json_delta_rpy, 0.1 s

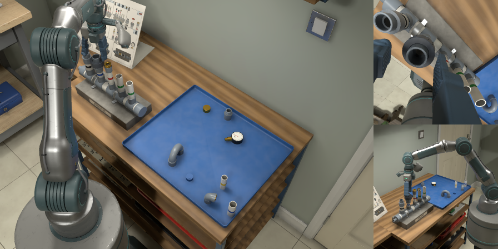R 515 378 238, 0 0 -100, 44 -90 0, 65. Base. Camera -138 -607 1209, 48 40 -78, 65 -76 1

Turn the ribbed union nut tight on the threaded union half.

{"arm": {"position": {"x": -0.3, "y": 0.0, "z": -7.3}}}
